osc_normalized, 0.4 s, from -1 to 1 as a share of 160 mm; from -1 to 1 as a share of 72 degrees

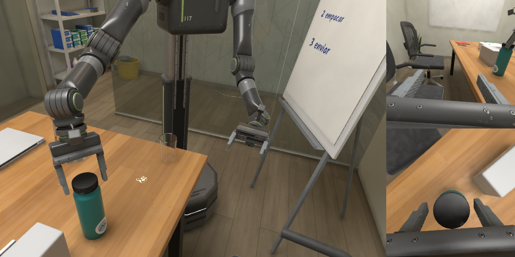R 630 -570 194, 30 5 -95, 16 -99 0, 84. L 646 -74 180, 63 -78 -7, -78 -63 0, 98. Camera 1181 -564 665, -76 41 -51, 44 90 6

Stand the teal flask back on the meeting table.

[-0.044, -0.004, 0.137, -0.003, -0.003, 0.000, -0.99, -0.003, 0.000, 0.001, 0.000, 0.000, 0.000, -0.79]
